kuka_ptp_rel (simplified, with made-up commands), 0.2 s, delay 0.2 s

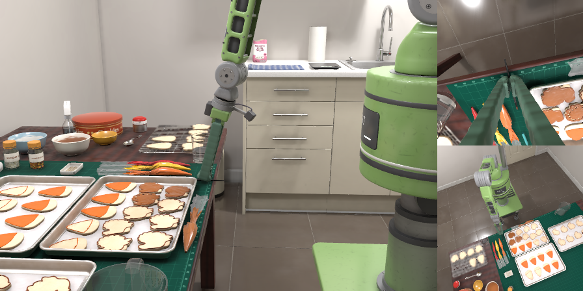R joints 18 61 107 0 -3 -12, 631 -185 29, 26 -8 -96, 11 99 -6, 0. Torso joints 102. Camera 487 1159 517, 7 -96 -28, -100 -7 -1

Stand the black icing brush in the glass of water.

PTP_REL {A1 1.88, A2 -0.31, A3 5.05, A4 -6.82, A5 -9.72, A6 4.46}
GRIP(26.0)
